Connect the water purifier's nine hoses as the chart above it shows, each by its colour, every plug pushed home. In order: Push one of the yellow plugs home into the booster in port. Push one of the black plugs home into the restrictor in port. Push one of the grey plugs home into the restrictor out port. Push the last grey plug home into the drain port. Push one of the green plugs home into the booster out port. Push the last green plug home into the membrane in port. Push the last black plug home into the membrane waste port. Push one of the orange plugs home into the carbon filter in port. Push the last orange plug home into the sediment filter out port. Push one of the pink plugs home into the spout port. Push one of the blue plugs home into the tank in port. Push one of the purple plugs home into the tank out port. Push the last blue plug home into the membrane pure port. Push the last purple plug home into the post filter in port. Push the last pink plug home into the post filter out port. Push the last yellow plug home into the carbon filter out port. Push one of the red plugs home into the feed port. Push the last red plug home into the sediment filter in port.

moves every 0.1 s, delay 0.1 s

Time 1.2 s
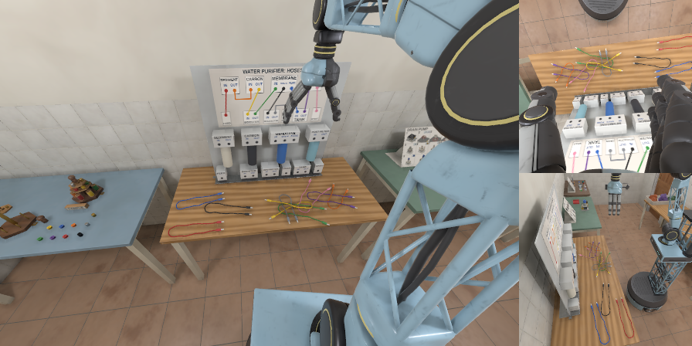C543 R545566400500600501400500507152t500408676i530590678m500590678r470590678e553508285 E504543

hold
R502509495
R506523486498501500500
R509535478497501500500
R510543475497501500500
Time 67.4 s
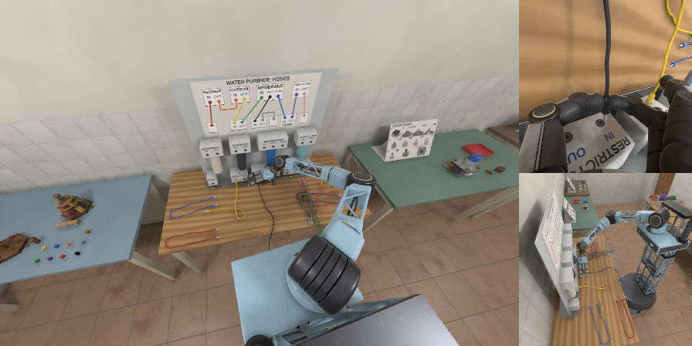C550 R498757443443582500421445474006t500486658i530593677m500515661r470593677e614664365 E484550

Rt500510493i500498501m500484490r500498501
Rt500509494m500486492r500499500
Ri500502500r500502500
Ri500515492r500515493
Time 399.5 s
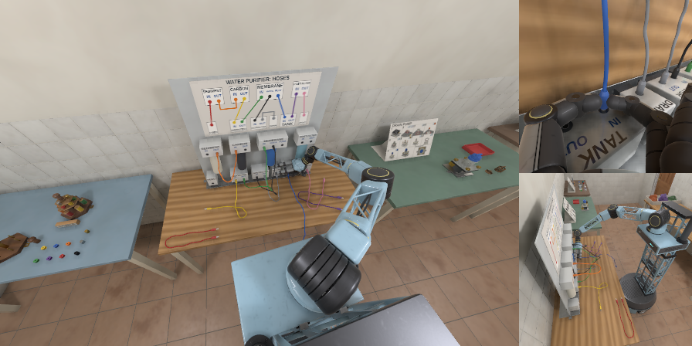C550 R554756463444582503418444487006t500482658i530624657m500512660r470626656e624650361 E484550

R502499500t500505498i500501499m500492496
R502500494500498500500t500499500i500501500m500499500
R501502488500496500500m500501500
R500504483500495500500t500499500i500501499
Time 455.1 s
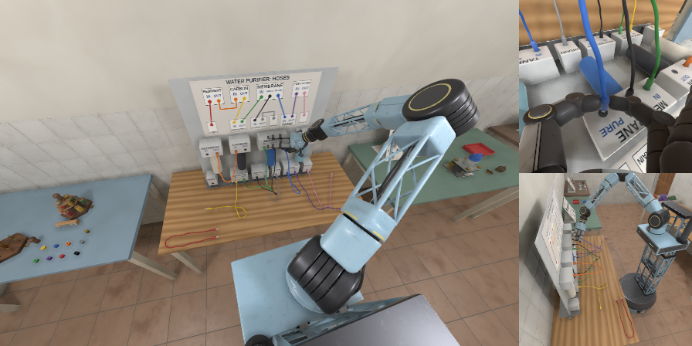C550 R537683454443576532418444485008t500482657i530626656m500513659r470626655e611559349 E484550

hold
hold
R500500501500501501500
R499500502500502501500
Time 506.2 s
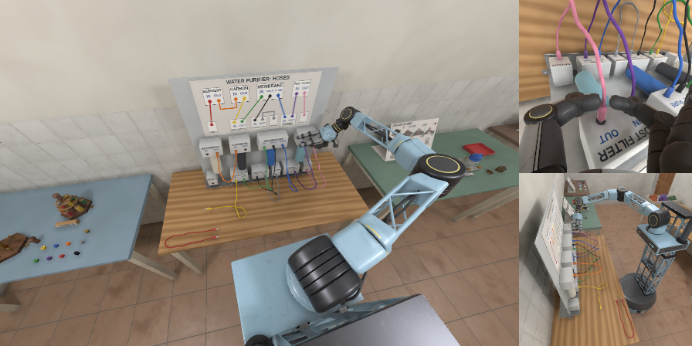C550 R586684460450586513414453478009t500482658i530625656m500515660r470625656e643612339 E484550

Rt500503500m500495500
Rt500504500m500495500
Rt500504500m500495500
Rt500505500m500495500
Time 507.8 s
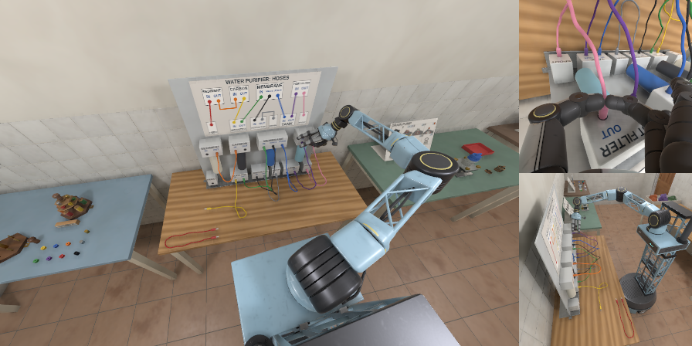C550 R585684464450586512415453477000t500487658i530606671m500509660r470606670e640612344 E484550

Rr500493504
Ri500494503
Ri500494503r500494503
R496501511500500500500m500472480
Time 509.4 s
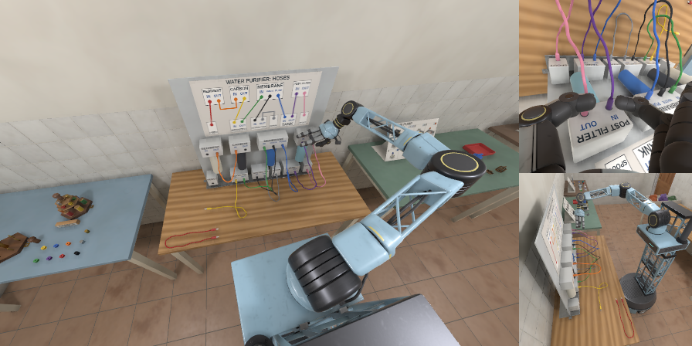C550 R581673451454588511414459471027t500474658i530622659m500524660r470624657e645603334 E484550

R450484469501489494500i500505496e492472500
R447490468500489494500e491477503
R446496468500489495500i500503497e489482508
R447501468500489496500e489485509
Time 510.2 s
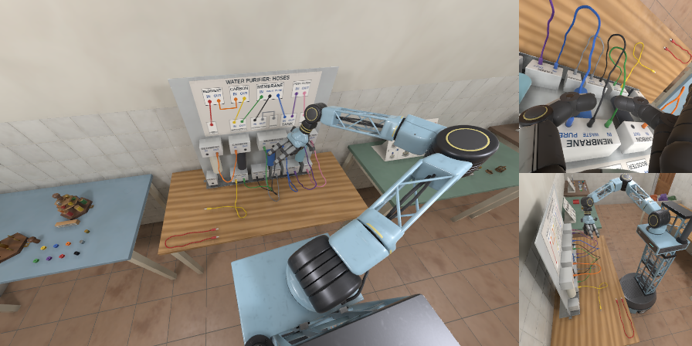C550 R539669425466594501421473446025t500475658i530625657m500523660r470624657e636584338 E484550

R449511469500489497500e480494523
R449512469500489498500e477494525
R449514469501490498500e475496527
R449515470501490498500e472498529
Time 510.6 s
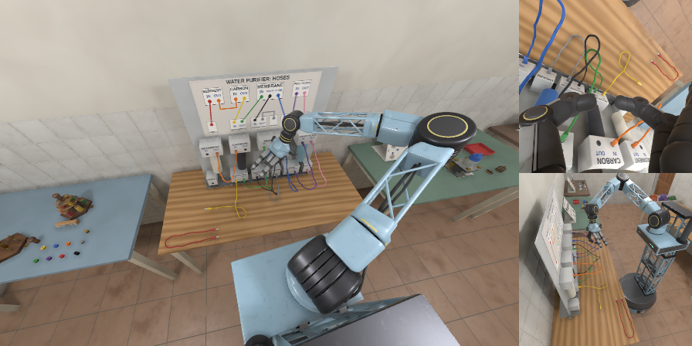C550 R514675410472596497430477432025t500475658i530625657m500523660r470624657e627580348 E484550

R449517471501489499500e469500531
R449520472501489499500e467503532
R451524472501490499500e465507533
R453528473501491500500e463509532
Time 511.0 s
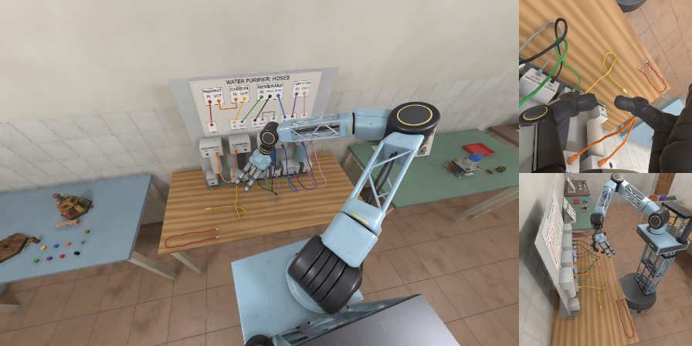C550 R491683397476597494441481421025t500475658i530625657m500523660r470624657e613580361 E484550

R456531472501491500500e461511531
R458533472501491500500e459514531
R459535473501491499500e456517531
R460537474501492499500e453518529
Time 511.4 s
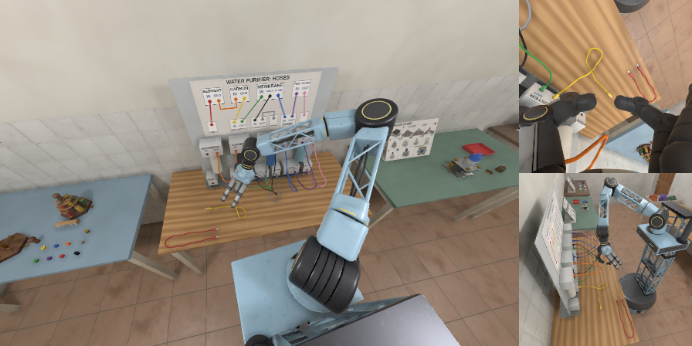C550 R472697386478597492452482414025t500475658i530625657m500523660r470624657e595585376 E484550

R459539476501492500500e451522527
R459539480502491500500e449525525
R458539486502491500500e448530523
R456540492502492500500e447532520
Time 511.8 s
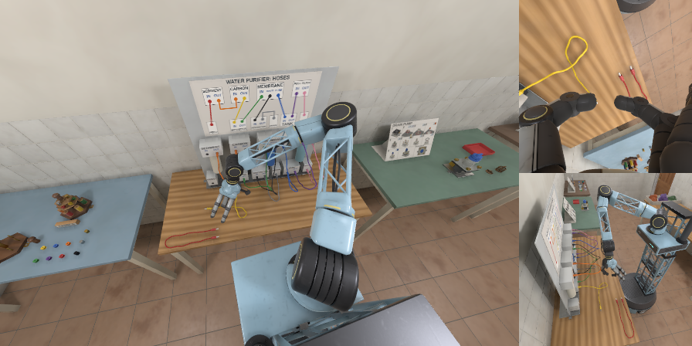C550 R454714376480598491464484408025t500475658i530625657m500523660r470624657e573594389 E484550

R455540499503492501500e449532516
R455539507503492502500e453533512
R456537516503492503500e460535509
R457535523504492503500e463535506
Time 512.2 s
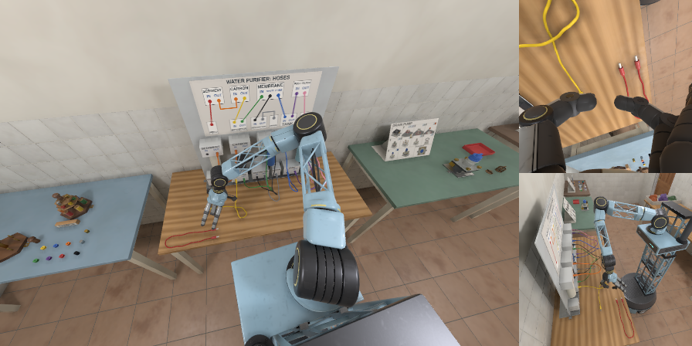C550 R434732377481598491476487404025t500475658i530625657m500523660r470624657e551609396 E484550

R458534528504492504500e464532503
R459533531504492504500
R463531531504493504500
R468530529504494504500e478534498
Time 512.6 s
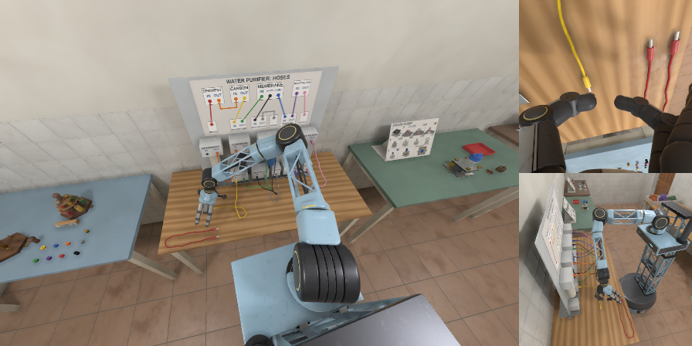C550 R418745388478597493487490401025t500475658i530625657m500523660r470624657e534623398 E484550

R478528521503496503500e487530498
R489524513e491521498
R496513506501500502500
R499502503
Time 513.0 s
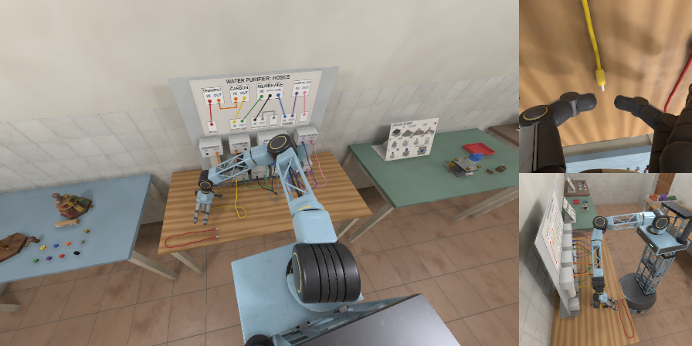C550 R407759396475597494494492400025t500475658i530625657m500523660r470624657e526636397 E484550

hold
R501500500501500500500
hold
hold
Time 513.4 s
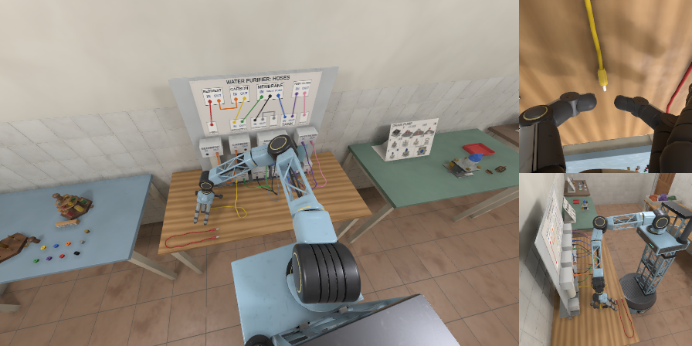C550 R407759397474597495495493400025t500475658i530625657m500523660r470624657e526637397 E484550

hold
hold
R507509501500500501500
R515518501500500503500
R514520500
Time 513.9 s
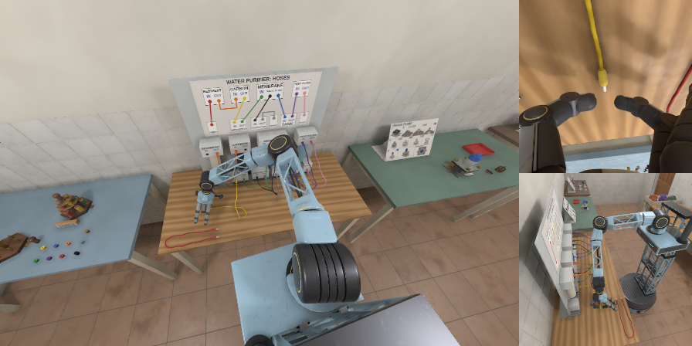C550 R408760397474596495495494400025t500475658i530625657m500523660r470624657e527637397 E484550

R509517500500501502500e511514499
R504516500
R502514500
R500508500
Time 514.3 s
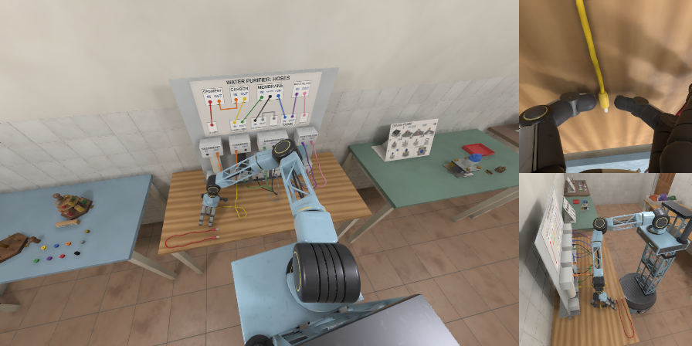C550 R413769397471596495494493400025t500475658i530625657m500523660r470624657e531643397 E484550

R500504499
Rt500499502
hold
hold
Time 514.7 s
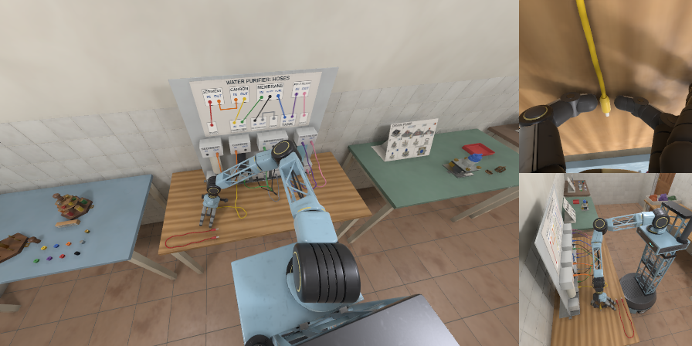C550 R412770398471596496494494400024t500476656i530625657m500523660r470624657e530644397 E484550

R501501499t500498503
R501499499499499500500
R501499500t500498503
R501500501
R501503501t500498502
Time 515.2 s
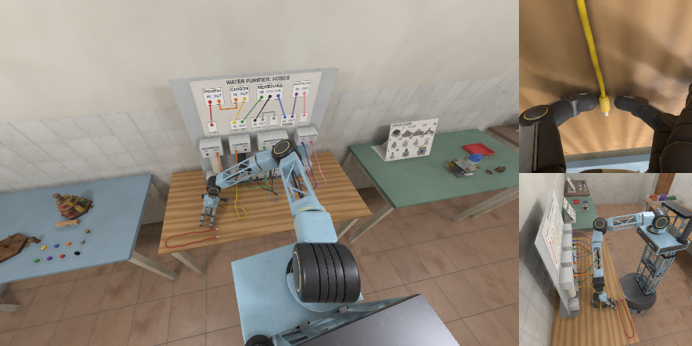C550 R413770398471596496495494400024t500475658i530625657m500523660r470624657e531643397 E484550

R501504500
R501505500
Rt500497502
R501504499
Rt500496503
hold
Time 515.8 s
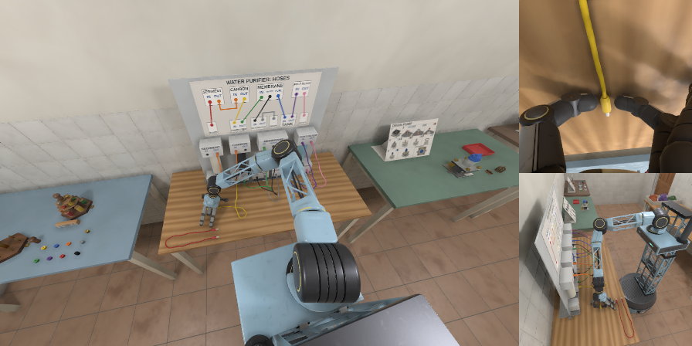C550 R413770398471596496495494400024t500476657i530625657m500523660r470624657e531643397 E484550

R501501499t500496503
R501499500
R501499500t500496503
hold
R501502500
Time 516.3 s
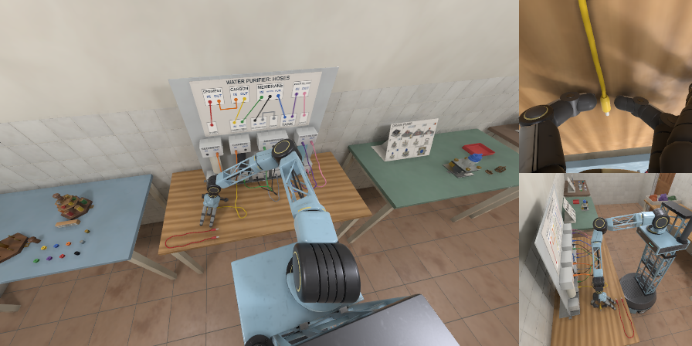C550 R413769398471596496495494400025t500474659i530625657m500523660r470624657e531642397 E484550

R501504500t500497501
R501505500
Rt500497501e501505500
hold
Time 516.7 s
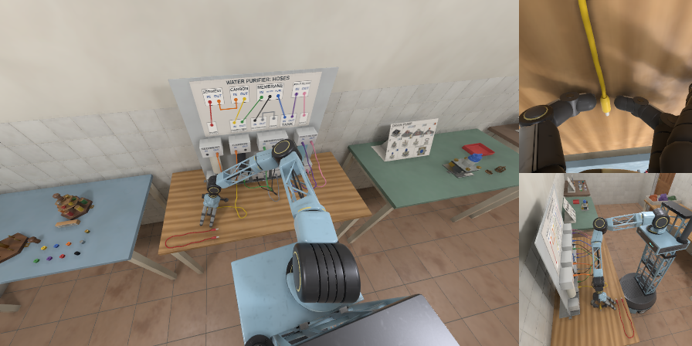C550 R413770398471596496495494400025t500474658i530625657m500523660r470624657e531643397 E484550

Rt500498502
Rt500499501m500498500
R501503499499501500500t500504501m500495500
hold
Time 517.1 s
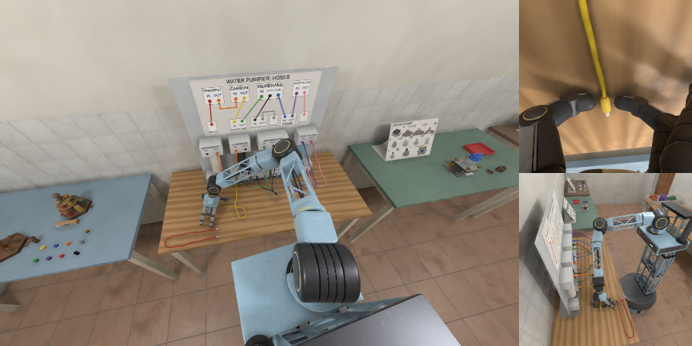C550 R413769398471596496495494400025t500474657i530625657m500522660r470624657e531642397 E484550

Rm500495500
Rt500503500m500495500
Rt500503500m500495500
Rm500495500
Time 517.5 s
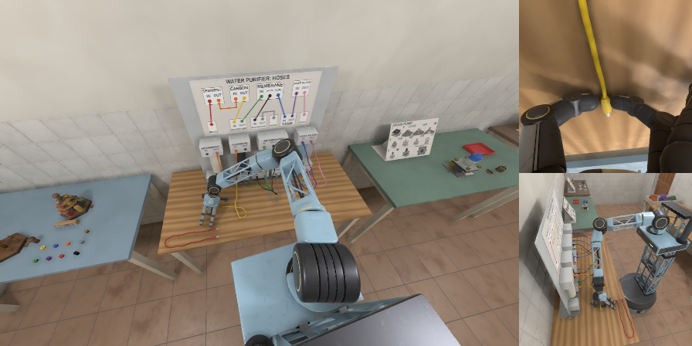C550 R413769398471596496494494400015t500478657i530625657m500516660r470624657e531642397 E484550

Rt500503501m500495500
Rt500503501m500495500
Rt500501500i500499501m500495498r500500501
Rt500508496i500494505m500486491r500496504
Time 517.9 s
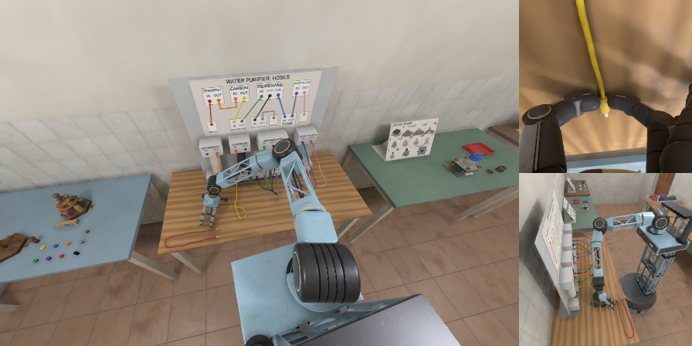C550 R413769398471596496494494400009t500480657i530625657m500513661r470624657e531642397 E484550

Rt500514492i500493506m500477483r500493506
Rt500516491i500493506m500475482r500493506
Rt500517491i500492506m500473481r500492506
Ri500492506r500492506
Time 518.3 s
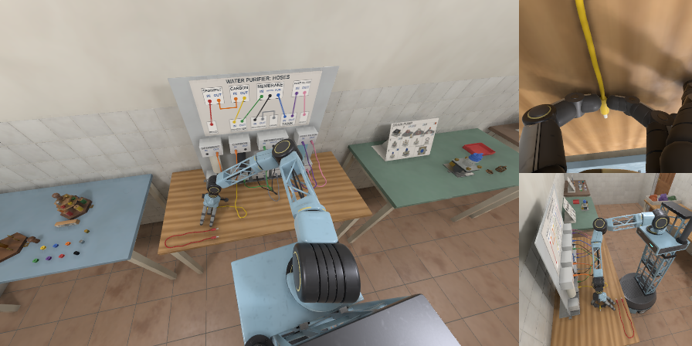C550 R413769398471596495494494400006t500482656i530620661m500511660r470618662e531642397 E484550

Rr500492506
Ri500492506r500492505
R500500500r500492505
R500491496501501500500r500492505
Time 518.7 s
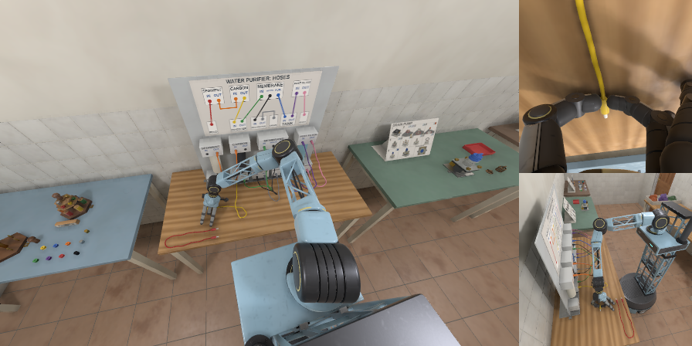C550 R413769398471596495494493400006t500482656i530617663m500511660r470608669e531643397 E484550

R500480493501503500500i500492506r500492505e504485502
R499472491501504500500t500514492i500492505m500474482r500493504e505480502
R500470490500504500500t500511494i500492505m500479486r500494503e504478502
R500469489500504500500t500508496i500492505m500484490r500495502e505477501
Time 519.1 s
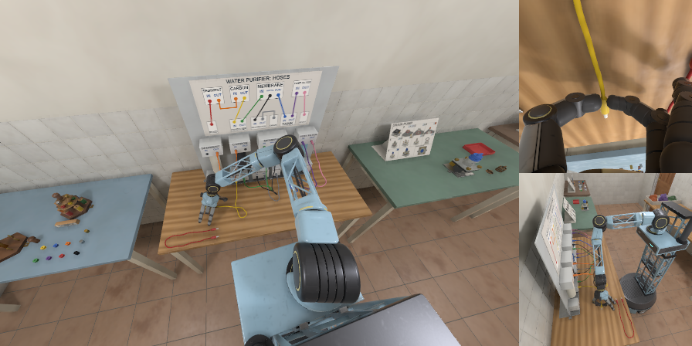C550 R413762395471596497490494401006t500482656i530609669m500512660r470601674e533637398 E484550

R500467488500504500500t500507497i500492505m500485491e504478501
R500464488500505500500m500486492r500497501e504475501
R500463487500505500500i500498501m500485491r500498501e503474500
R499459487500505500500t500510495m500482489e502469499
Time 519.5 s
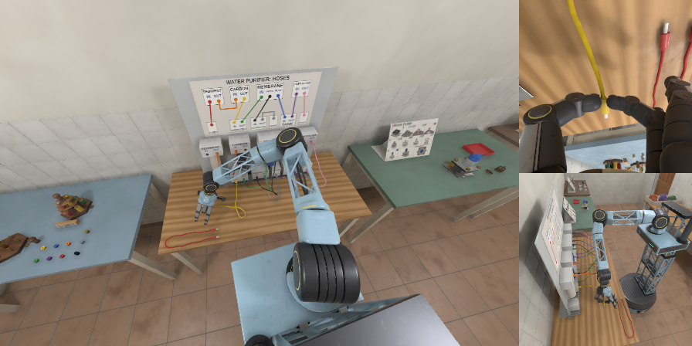C550 R413748390470596499483494402006t500482657i530600675m500511660r470595676e535628398 E484550

R501457486499505499500t500511494m500480487r500499500e505471499
R507452486497508499500t500513493m500477485e512468498
R515449486495511498500t500515492i500499500m500475483r500500499e517465496
R524449486493515497500t500516490m500473480e524464494
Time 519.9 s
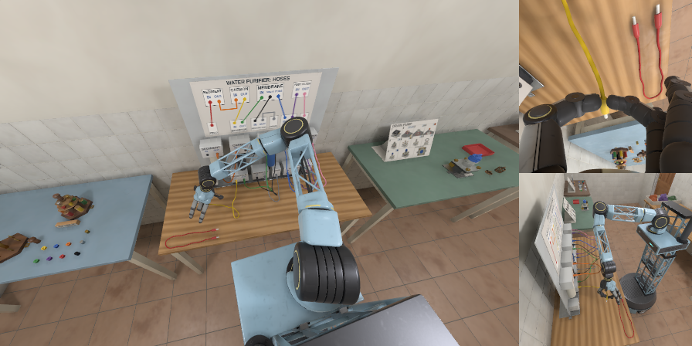C550 R414729384471596501474493404006t500482657i530600675m500511660r470594677e538614397 E484550

R531449487491519497500e532465492
R537452491489521498500i500497501r500501500e542468490
R541454498489521498500e549473488
R544458509489521499500e555478485
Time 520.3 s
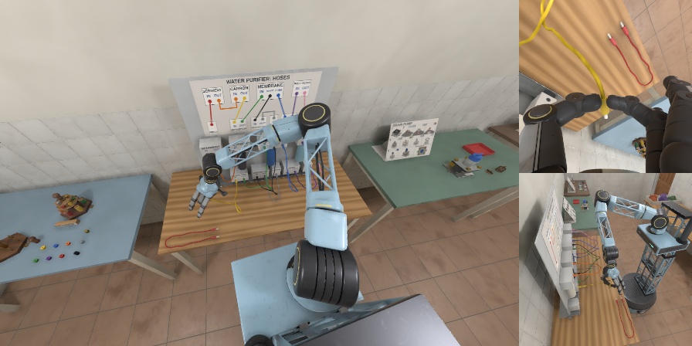C550 R429704378473596496445482418006t500482657i530597675m500511660r470595676e552597394 E484550

R545464518489521501500i500498501e559484482
R545469527490520502500e561493481
R544473534491519503500e559500480
R542477539491519504500e556506479
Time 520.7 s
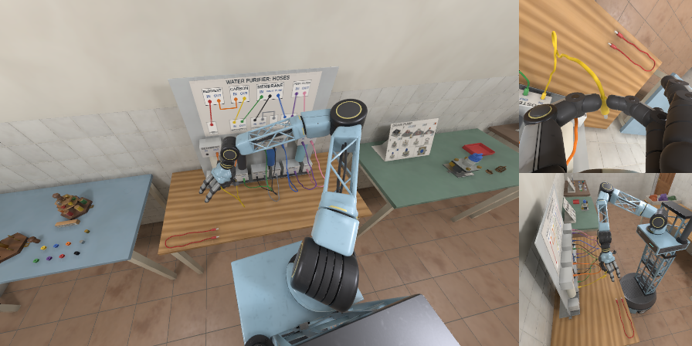C550 R449689386468595492424470442006t500482657i530595676m500511660r470595676e577590386 E484550

R541480542492519505500e551508478
R539484546493519506500e545511479
R537488549493518507500e539514481
R535492551494518507500e534517483
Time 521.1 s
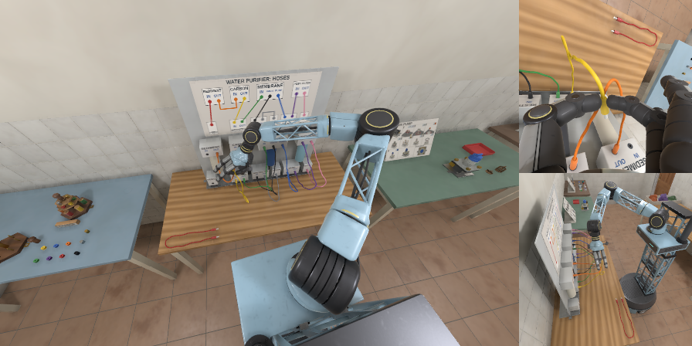C550 R466680405458590492415457469006t500482657i530595676m500511660r470595676e600593376 E484550

R532495552495518507500e528519486
R527498551496515507500e520520491
R520500549497512506500e511519497
R510503541499508503500t500514492i500499500m500475482r500499500e501515503
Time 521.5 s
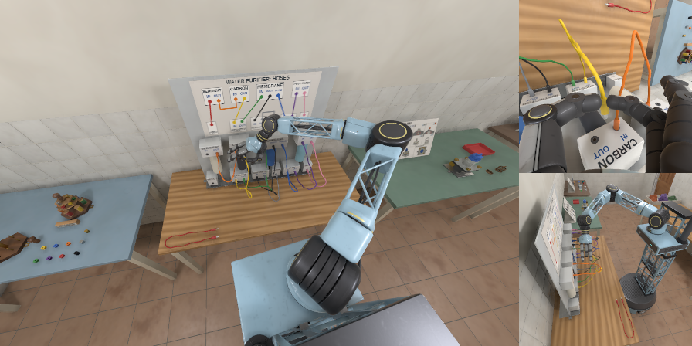C550 R479678427447585496416447494006t500482657i530595676m500511660r470595676e613601370 E484550

R501506530500504501500t500516491m500473480
R498504516
Ri500501500r500501500
Rt500515492i500501500m500474482
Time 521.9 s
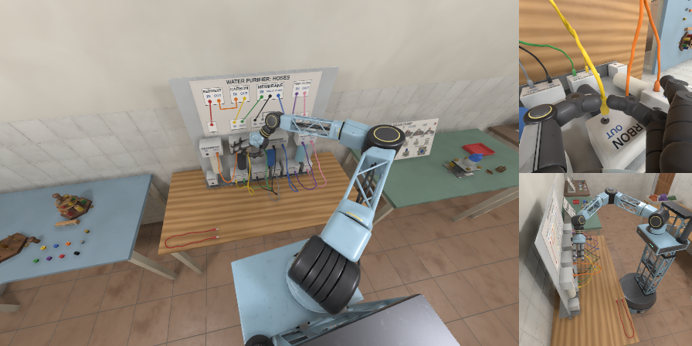C550 R481680438445583498417445499006t500482657i530594677m500511660r470594676e612607372 E484550

R500500499t500511494i500497501m500479486r500497501
Rt500508496i500495502m500484490r500494502
Rt500507497i500497501m500486492r500497501
Ri500501500r500501500
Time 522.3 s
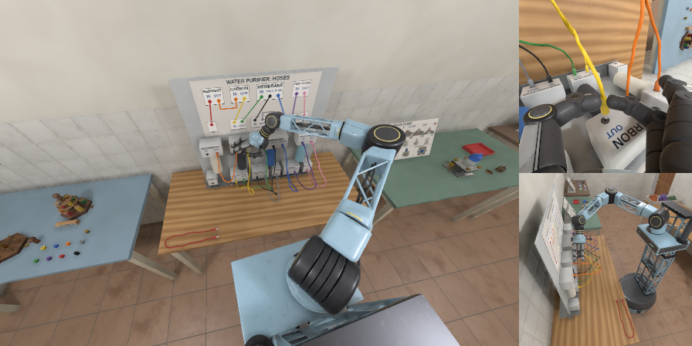C550 R481680438445583499417445499006t500482657i530592677m500511660r470592677e612606372 E484550

Ri500510496r500509496
Rt500507496i500517491r500517491
Ri500517491r500517491
Ri500516490r500516490
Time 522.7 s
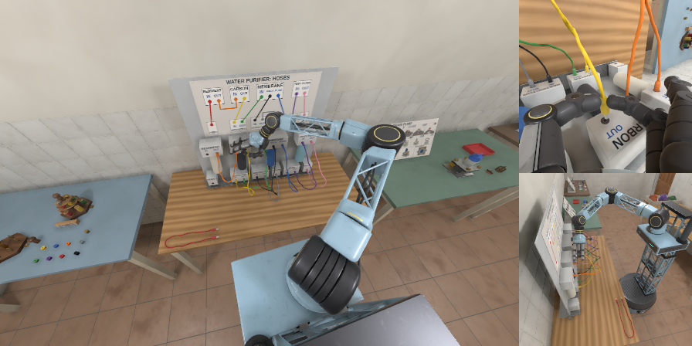C550 R481680438445583499417445499006t500482658i530603673m500511661r470602672e612606372 E484550

Ri500516489r500516489
Ri500515488r500513490
Ri500512490r500509493
Rr500506496
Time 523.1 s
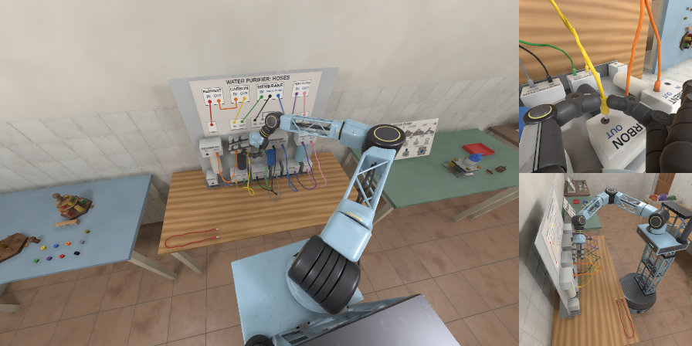C550 R481680438445583499417445499006t500482658i530621660m500511661r470620660e612606372 E484550

hold
hold
hold
hold
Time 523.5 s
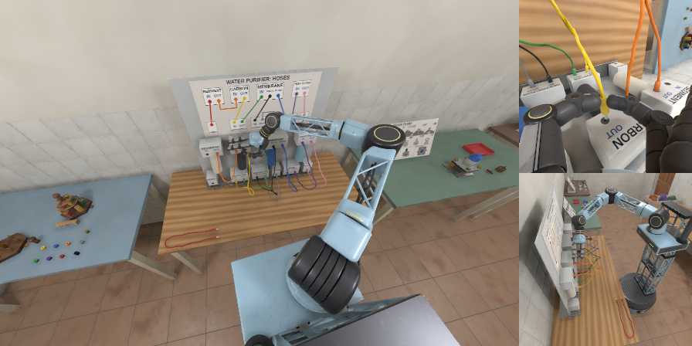C550 R481680438445583499417445499006t500482658i530626656m500511661r470625657e612606372 E484550

R499501503498500500500
R498502506496500500500
R498503507495500500500
R499502506496499500500
